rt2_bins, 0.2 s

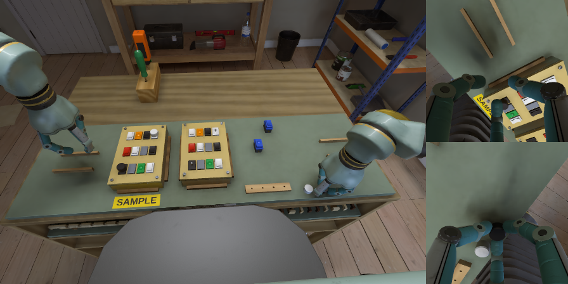R 332 -341 33, 0 0 -100, -100 0 0, 19, tips 0 -16 146, 16 9 145, -16 9 145. L 446 324 149, 0 0 -100, 100 -1 0, 37, tips 0 27 146, 23 -14 147, -23 -14 147. Base. Head -4 52. Camera 100 -5 578, 61 -4 -79, -7 -100 0

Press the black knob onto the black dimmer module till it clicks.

0 128 128 128 128 128 128 248 128 128 128 127 128 128 128 128 128 128 128 128 128 128 128 188 128 128 128 128 128 128 128 128 128 128 128 128 128 128
